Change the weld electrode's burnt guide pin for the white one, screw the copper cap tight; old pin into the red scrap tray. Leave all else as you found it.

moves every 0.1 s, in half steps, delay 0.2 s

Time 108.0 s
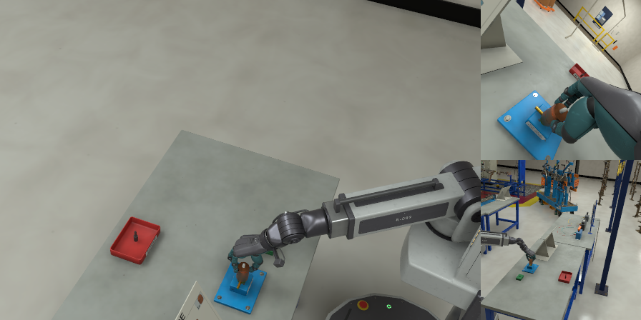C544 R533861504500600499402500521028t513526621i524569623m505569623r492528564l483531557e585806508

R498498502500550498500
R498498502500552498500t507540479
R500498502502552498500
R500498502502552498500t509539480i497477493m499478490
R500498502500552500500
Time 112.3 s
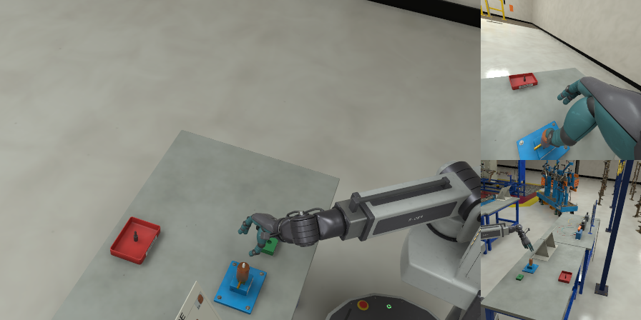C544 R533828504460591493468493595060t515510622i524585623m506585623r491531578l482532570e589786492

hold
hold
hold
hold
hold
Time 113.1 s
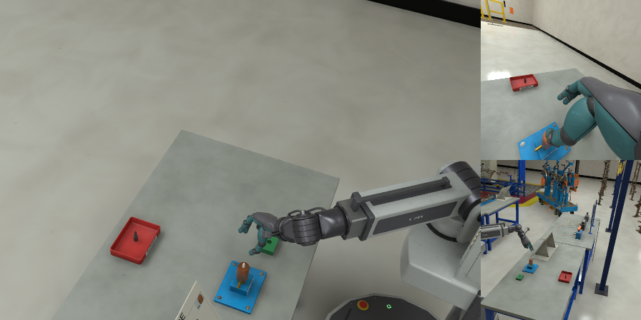C544 R533827504459591493469493595060t515510622i524585623m506585623r491531578l482532570e589786492

done
